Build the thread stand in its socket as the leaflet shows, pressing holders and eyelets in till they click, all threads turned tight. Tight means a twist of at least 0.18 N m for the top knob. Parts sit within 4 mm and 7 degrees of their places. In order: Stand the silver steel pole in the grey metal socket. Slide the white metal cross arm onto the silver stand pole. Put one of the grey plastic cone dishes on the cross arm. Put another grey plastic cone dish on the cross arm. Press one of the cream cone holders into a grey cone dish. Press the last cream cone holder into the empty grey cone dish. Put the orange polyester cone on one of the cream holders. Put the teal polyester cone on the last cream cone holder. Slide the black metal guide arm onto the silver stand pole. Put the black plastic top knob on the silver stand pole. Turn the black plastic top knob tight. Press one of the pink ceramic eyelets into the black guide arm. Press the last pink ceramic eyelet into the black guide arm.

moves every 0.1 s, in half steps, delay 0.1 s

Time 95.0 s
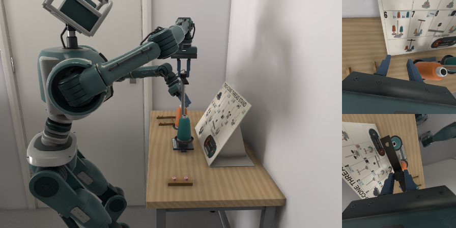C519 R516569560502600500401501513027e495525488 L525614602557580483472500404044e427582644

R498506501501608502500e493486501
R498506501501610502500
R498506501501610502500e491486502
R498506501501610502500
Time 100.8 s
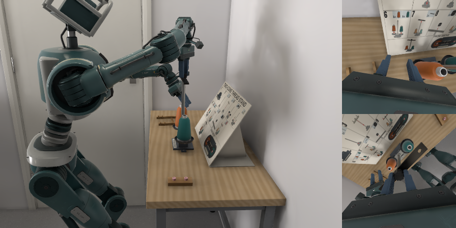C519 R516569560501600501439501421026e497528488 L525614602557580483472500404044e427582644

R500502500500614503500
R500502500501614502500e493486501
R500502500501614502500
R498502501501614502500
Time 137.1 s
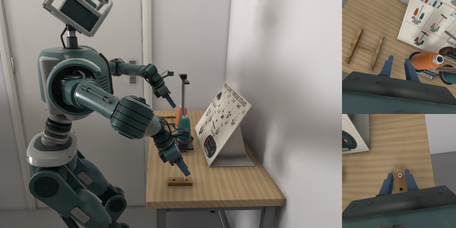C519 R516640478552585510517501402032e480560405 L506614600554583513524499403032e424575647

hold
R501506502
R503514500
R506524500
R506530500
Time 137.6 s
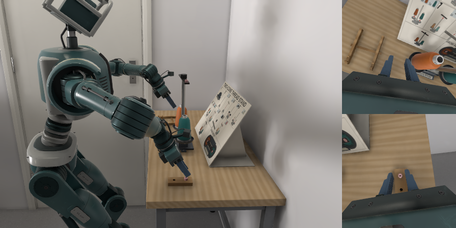C519 R517641478552585510517501402032e480561405 L506614600554583513524499403032e424575647

R504526502
R501518502
R503508500
hold
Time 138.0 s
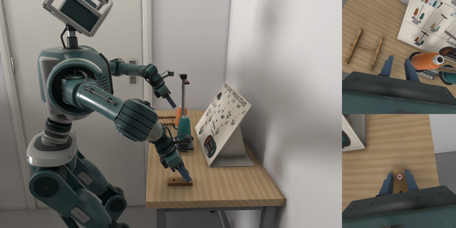C519 R518646478552585510517501402032e482563407 L506614600554583513524499403032e424575647

hold
hold
R500500500500500500468
hold
hold
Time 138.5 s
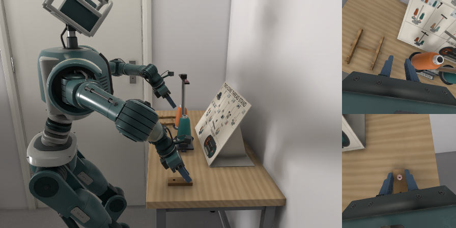C519 R518646478552585510517501402028e482563407 L506614600554583513524499403032e424575647

hold
hold
hold
R499494498
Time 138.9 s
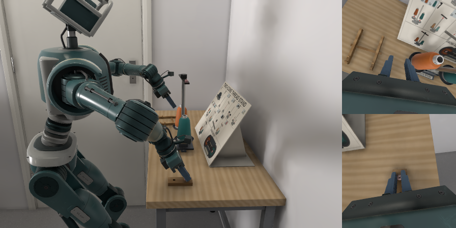C519 R518646478552585510517501402013e482563407 L506614600554583513524499403032e424575647

R500482500
R499460511
R498438528500498500500
R493422548500494500500
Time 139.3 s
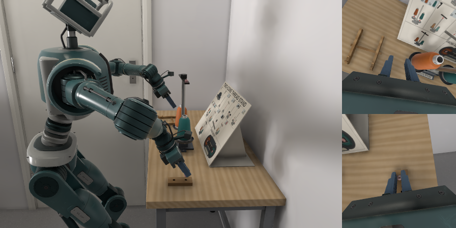C519 R517641479552585510517501402013e482561407 L506614600554583513524499403032e424575647

R493414560503492500500
R493410566503490500500e531454534
R491408567503490500500
R490408569503490500500
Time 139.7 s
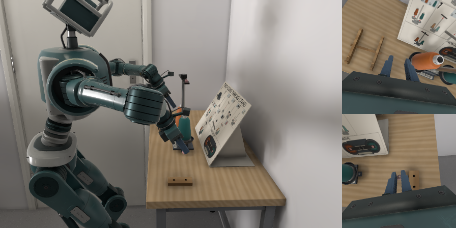C519 R516622492551585514523502403013e486554411 L506614600554583513524499403032e424575647

R491408567503492500500
R491408567503492500500
R493410569503490500500
R493410569503490500500
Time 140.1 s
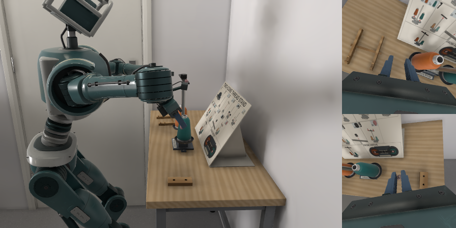C519 R514603506550584519529504404013e492543421 L506614600554583513524499403032e424575647

R491408567503492500500e512442552
R490408566503490500500e506442550
R490406566503486500500e502448546
R490406563503484500500e499454543
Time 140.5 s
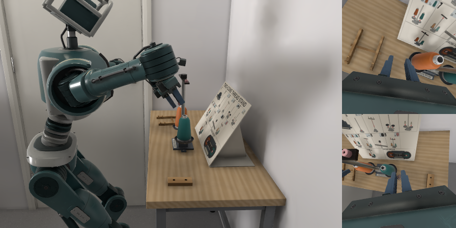C519 R512584520549584524536505407013e495532431 L506614600554583513524499403032e424575647

R490404560502480499500
R491404557500476500500
R491402557500472500500
R493424563502470499500
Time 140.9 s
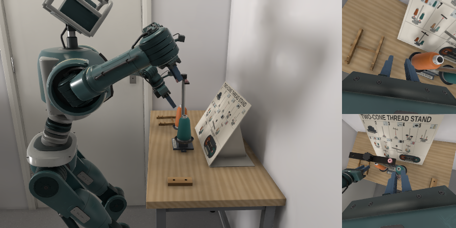C519 R510563533544584531550506414013e494523440 L506614600554583513524499403032e424575647

R496460574500466497500
R503500584497464497500e517502561
R509528594496466498500e521512571
R511532603497472497500e519516585
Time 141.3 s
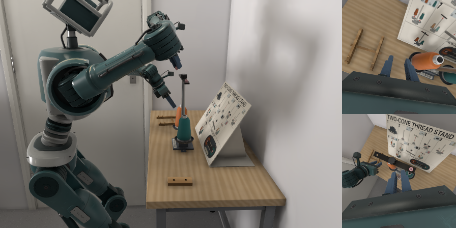C519 R509557549537584540570504428013e496520451 L506614600554583513524499403032e424575647

R516520609497480497500e513514596
R516510606497484497500e504508598
R514512595497486497500
R513518568
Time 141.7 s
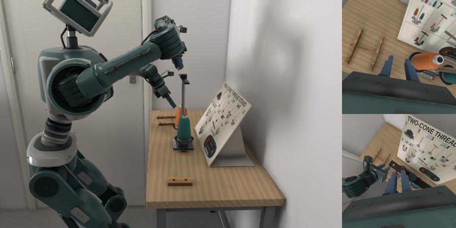C519 R512561571531585543580501440013e498523470 L506614600554583513524499403032e424575647

R507526533502496499500
R502522506
R500512497
hold
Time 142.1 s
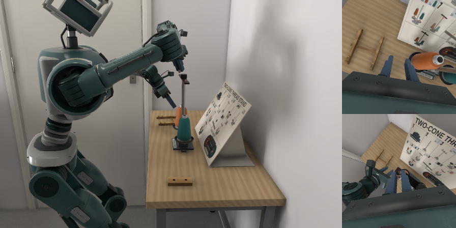C519 R513565577531584544582500442013e499526478 L506614600554583513524499403032e424575647

hold
hold
R505502506
R510502512
R511504517
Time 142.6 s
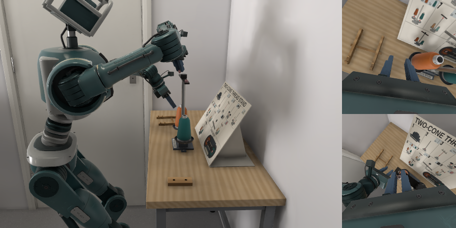C519 R513565578531584544582501442013e499526479 L506614600554583513524499403032e424575647

R510504515
R506506508
R503510503
R500512500
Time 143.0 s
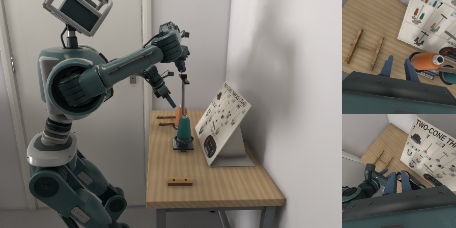C519 R515566581531584544582500442013e499527481 L506614600554583513524499403032e424575647

R500510500
R500510500
R500510500
hold
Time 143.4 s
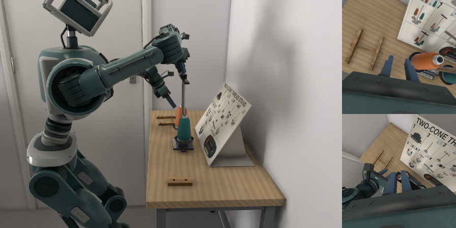C519 R515568581531584544582500442013e499529481 L506614600554583513524499403032e424575647

hold
R500514500
R500522500
R500530497
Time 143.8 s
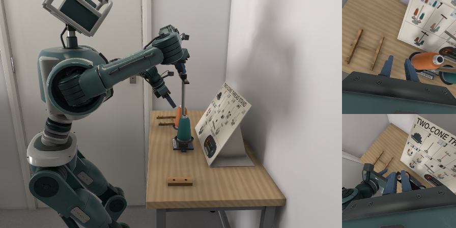C519 R515569581531583545582501442013e499529481 L506614600555583513524499403032e424575647

R502538496e501506502
Re501506504
hold
R503528495
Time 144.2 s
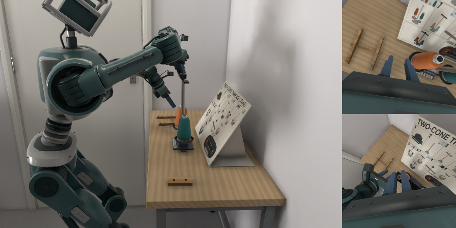C519 R515570581532582547582501443013e499529481 L505614600555583513524499403032e424575647

R505520493
R505512493493502504500
R506504495494504502500
R506504498494508502500
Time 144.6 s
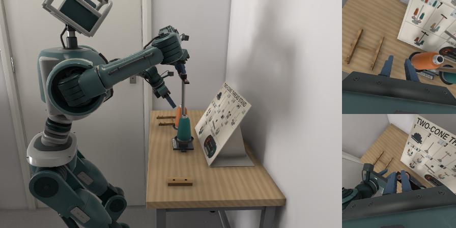C519 R515569581531583545581501442012e499529481 L506614600555583513524499403032e424575647

R507504499496510501500
hold
R503504497
hold
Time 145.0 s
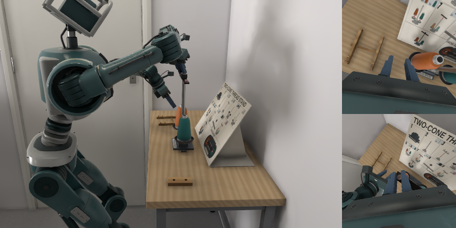C519 R516569581533584543579501438012e498528482 L506614600555583513524499403032e424575647

hold
R502504499
R500502500
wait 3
R502502499500500500520
R500498500
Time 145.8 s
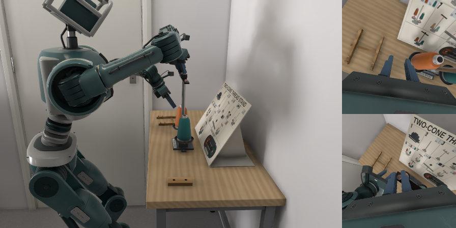C519 R516569581533584543579500438012e498528483 L506614600554583513524499403032e424575647

R497490497
R498480491
R505468472
R513462450
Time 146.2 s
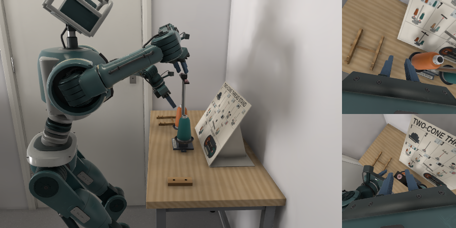C519 R516567580533584543579500438032e498527482 L506614600554583513524499403032e424575647

R523460431e503484435
R530462417e502486425
R535464411e501494421
R533466412e500500425
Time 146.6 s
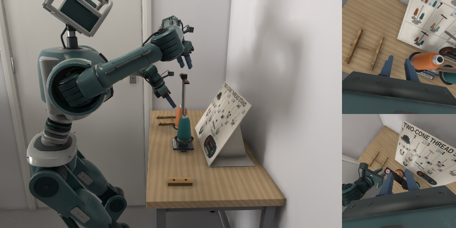C519 R520559567533584543579500438032e499524469 L506614600555583513524499403032e424575647

R530468420e496500433
R526470431
R519480451
R514488470
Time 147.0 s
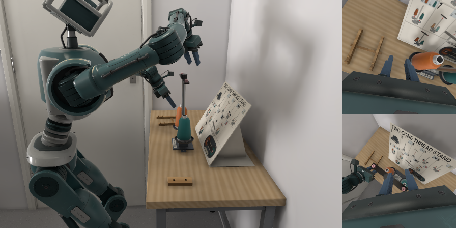C519 R527552550533584543579501438032e499524455 L506614600555583513524499403032e424575647

R505496488
hold
R500500500
hold
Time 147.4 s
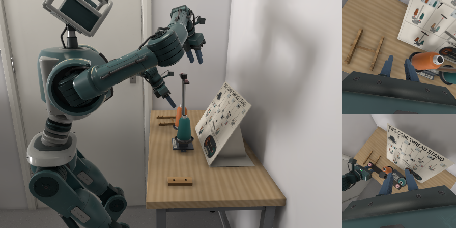C519 R529551546533584543579501438032e498525451 L506614600554583513524499403032e424575647

L498500501
L495498507
L490496516
L483494533
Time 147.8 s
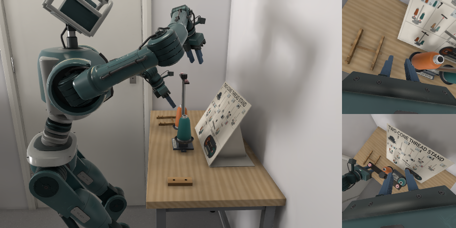C519 R529550546533584543579501438032e498525452 L505614600554583513524499403032e424574648

L476494543
L471492550
L473492549
L480494538
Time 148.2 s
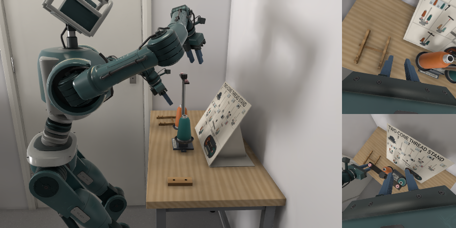C519 R529550546533584543579501438032e498525452 L501613609555583513524499403032e414571651

L487496524
hold
L498498504
L500500500
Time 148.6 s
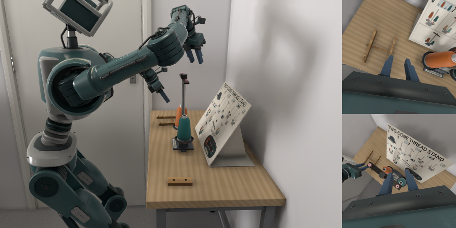C519 R529550546533584543579501438032e498525452 L498612614555583513524499403032e407568652

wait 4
L500502500
hold
hold
hold
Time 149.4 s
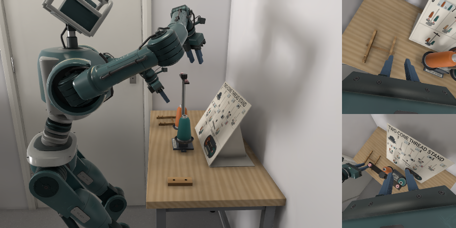C519 R529550546533584543579501438032e498525452 L498612614555583513524499403032e407568652

hold
hold
hold
hold
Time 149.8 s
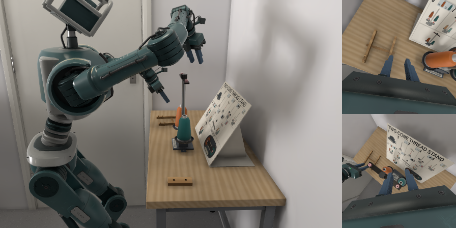C519 R529550546533584543579501438032e498525452 L498612614555583513524499403032e407568652

hold
hold
hold
hold
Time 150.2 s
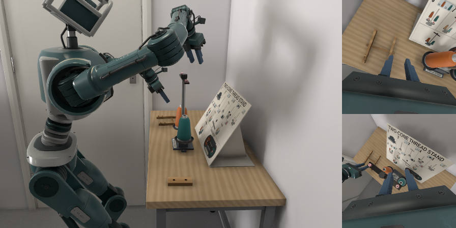C519 R529550546533584543579501438032e498525452 L498612614555583513524499403032e407568652

done
